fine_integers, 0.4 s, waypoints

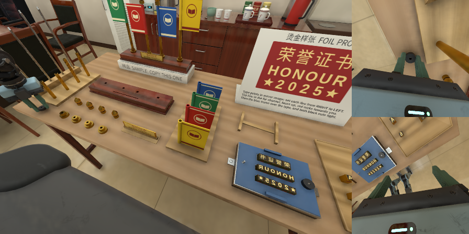R 367 -366 182, 1 0 -100, -32 -95 0, 110. L 371 741 21, 0 0 -100, 88 -48 0, 25. Base. Head 23 49. Camera 208 31 438, 61 26 -75, 39 -92 0
36741,-36600,18239,30985,-5025,129,11000,37052,74076,2142,-27055,-15953,28,2518,0,0,0,3985,8490

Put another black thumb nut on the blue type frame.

36715,-36609,18238,30988,-5025,135,11000,37069,73458,8286,-26920,-16203,-9,1608,-2,0,1,3979,8491
